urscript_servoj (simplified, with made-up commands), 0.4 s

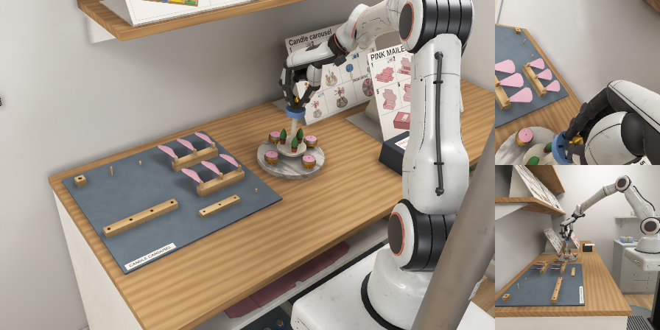R joints 34 28 89 30 58 -103, 670 -249 212, 6 0 -100, 90 44 5, 4, tips 22 54 176, 33 78 178, 9 81 177, -14 61 80, -31 59 72. Torso joints 585. Base. Camera -215 617 898, 63 -49 -60, -59 -80 4
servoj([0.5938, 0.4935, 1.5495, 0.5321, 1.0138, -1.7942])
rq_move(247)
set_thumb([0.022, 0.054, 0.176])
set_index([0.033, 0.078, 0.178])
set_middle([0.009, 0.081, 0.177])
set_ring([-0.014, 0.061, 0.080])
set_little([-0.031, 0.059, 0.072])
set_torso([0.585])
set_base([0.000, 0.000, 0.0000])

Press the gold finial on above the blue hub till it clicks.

servoj([0.5929, 0.5056, 1.5584, 0.5458, 0.9978, -1.8045])
rq_move(255)
set_thumb([0.023, 0.067, 0.171])
set_index([0.032, 0.071, 0.176])
set_middle([0.008, 0.074, 0.175])
set_ring([-0.015, 0.061, 0.080])
set_little([-0.030, 0.059, 0.073])
set_base([0.000, 0.000, -0.0002])
